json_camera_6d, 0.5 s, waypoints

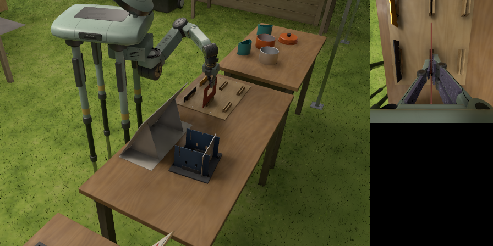R 157 -233 2066, 9 64 76, 88 31 -36, 3. Base. Camera 1183, 3 -80 -60
{"arm": {"position": [0.157, -0.233, 2.066], "rotation": [0.468, -0.703, 0.535, 0.879, 0.310, -0.361], "gripper": 0.003}, "base": [0.000, 0.000, 0.000]}

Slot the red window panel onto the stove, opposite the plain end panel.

{"arm": {"position": [0.157, -0.259, 2.046], "rotation": [0.478, -0.701, 0.530, 0.873, 0.316, -0.371], "gripper": 0.000}, "base": [-0.001, 0.000, 0.000]}
